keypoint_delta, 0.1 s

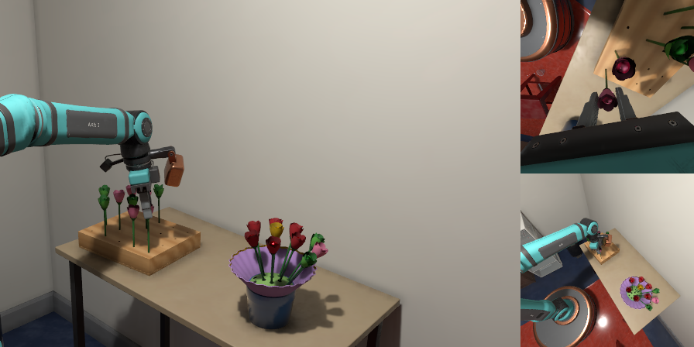R -258 565 1324, 17 98 2, -14 0 99, 30. Base. Camera 735, 2 32 95, 100 -6 0

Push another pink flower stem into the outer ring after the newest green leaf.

R500432500499501504501501495 B500500500
